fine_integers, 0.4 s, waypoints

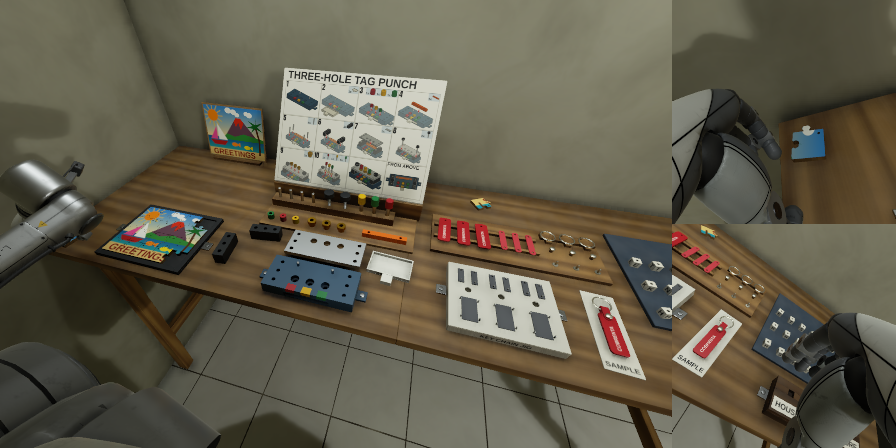R 479 -427 1049, 0 0 -100, 99 14 0, 104, tips 9 -10 133, 25 112 135, 7 113 135, -11 113 131. L 283 832 889, 24 11 -96, 44 -90 0, 30, tips 14 -18 122, 16 -83 123, 7 -47 80, -11 -44 71. Base. Head 28 42. Camera 126 40 1385, 66 35 -67, 47 -88 0
47937,-42726,104943,20568,23700,1,10370,876,-1000,13306,2488,11227,13491,651,11270,13534,-1137,11310,13134,28254,83195,88911,-29798,-6845,-4018,3034,1439,-1840,12233,1628,-8275,12347,684,-4712,8003,-1071,-4361,7135,0,0,0,4843,7291

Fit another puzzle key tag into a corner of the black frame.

47932,-42726,104903,20573,23706,16,10370,876,-993,13308,2491,11222,13493,654,11266,13535,-1140,11305,13136,28953,84115,88748,-25677,-15331,-3352,3003,1402,-1826,12232,1578,-8279,12343,686,-4704,7955,-1073,-4360,7144,-1,2,3,4841,7292
